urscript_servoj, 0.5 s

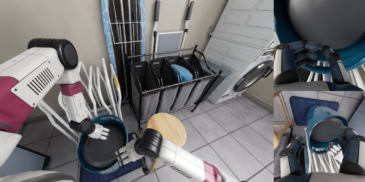R joints 81 10 99 109 -132 -80 -56, 454 133 565, -5 39 -92, -82 51 27, 99, tips 0 -58 145, 23 61 147, 0 59 147, -23 64 147. L joints 140 29 -8 121 153 -32 99, 477 360 478, 22 -10 -97, -24 96 -15, 0, tips 0 1 145, 23 -11 108, 0 -12 108, -23 -11 109. Torso joints 7. Camera 343 36 1128, 67 32 -67, 43 -90 0
servoj([1.4176, 0.1773, 1.7327, 1.9063, -2.3007, -1.3888, -0.9767]) # right
rq_move(55) # right
set_thumb([0.000, -0.058, 0.145]) # right
set_index([0.023, 0.061, 0.147]) # right
set_middle([0.000, 0.059, 0.147]) # right
set_ring([-0.023, 0.064, 0.147]) # right
servoj([2.4515, 0.5066, -0.1482, 2.1133, 2.6762, -0.5575, 1.7261]) # left
rq_move(255) # left
set_thumb([0.000, 0.001, 0.145]) # left
set_index([0.023, -0.011, 0.108]) # left
set_middle([0.000, -0.012, 0.108]) # left
set_ring([-0.023, -0.011, 0.109]) # left
set_torso([0.007])

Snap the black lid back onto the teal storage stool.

servoj([1.4141, 0.1778, 1.7310, 1.9029, -2.3007, -1.3851, -0.9785]) # right
rq_move(57) # right
set_thumb([0.001, -0.057, 0.146]) # right
set_middle([-0.002, 0.059, 0.147]) # right
servoj([2.4338, 0.3130, -0.2369, 2.0109, 2.8639, -0.4780, 2.2281]) # left
set_thumb([0.000, 0.000, 0.145]) # left
set_index([0.023, -0.011, 0.109]) # left
set_middle([0.000, -0.011, 0.108]) # left
set_ring([-0.023, -0.011, 0.108]) # left
set_torso([0.009])
